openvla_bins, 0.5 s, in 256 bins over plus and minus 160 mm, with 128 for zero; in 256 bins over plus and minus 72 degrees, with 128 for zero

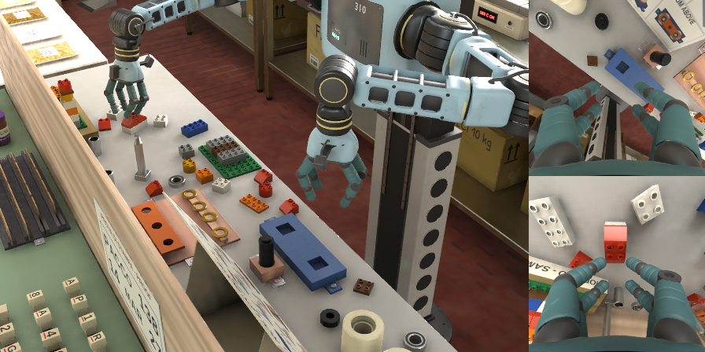R -356 -172 1716, -10 90 42, 82 31 -48, 25, tips 19 -21 132, 19 20 131, -19 20 131, -19 -20 131. L 119 28 1193, 2 82 57, -94 -18 30, 44, tips 19 30 131, 19 -30 131, -19 -30 131, -19 30 131. Base. Camera 899, -2 -82 -57

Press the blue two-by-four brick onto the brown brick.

159 127 122 131 106 111 175 128 117 128 128 140 128 128 139 128 128 117 128 128 128 128 128 128 128 101 128 128 128 128 128 128 128 128 128 128 128 128 128 128 128
